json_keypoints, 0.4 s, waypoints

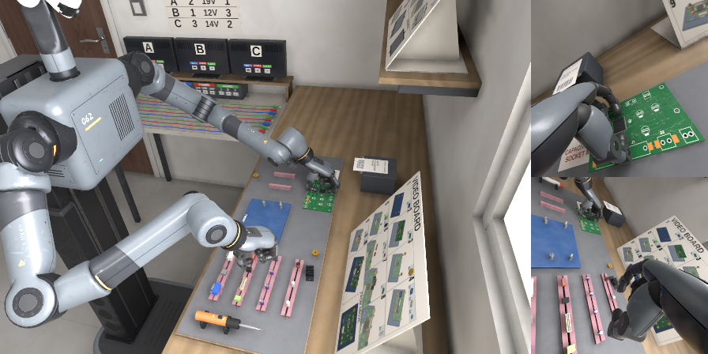R 540 -138 945, 0 0 -100, 72 70 0, 16, tips 17 24 108, 26 69 109, 6 44 75, -13 41 67. L 636 300 812, 1 -7 -100, -98 -18 0, 18, tips 17 -22 108, 26 -70 109, 6 -44 75, -13 -41 67. Base. Camera 752 -691 1653, -24 75 -61, 96 26 -6
{"right": {"points": [540.1, -138.3, 1065.1, 526.9, -150.4, 945.1, 552.4, -125.6, 945.1], "thumb": [17.5, 24.0, 108.0], "index": [25.9, 68.6, 109.1], "middle": [5.6, 43.7, 75.0], "ring": [-13.1, 40.6, 66.7]}, "left": {"points": [634.3, 309.3, 931.2, 617.1, 296.9, 811.6, 654.6, 303.8, 811.6], "thumb": [17.4, -22.4, 107.5], "index": [26.1, -70.1, 108.9], "middle": [5.6, -44.1, 75.1], "ring": [-13.2, -40.7, 66.5]}, "base": [0.0, 0.0, 0.000]}

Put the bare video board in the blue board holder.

{"right": {"points": [540.3, -138.1, 1064.9, 526.9, -150.4, 944.9, 552.8, -125.2, 944.9], "thumb": [17.4, 23.9, 108.0], "index": [26.5, 68.6, 108.9], "middle": [5.6, 43.6, 75.1], "ring": [-13.2, 40.7, 66.7]}, "left": {"points": [634.8, 309.2, 928.6, 621.1, 297.6, 809.0, 651.5, 303.2, 809.0], "thumb": [17.4, -27.5, 107.4], "index": [26.1, -65.0, 108.8], "middle": [5.6, -44.3, 74.8], "ring": [-13.1, -40.7, 66.6]}}
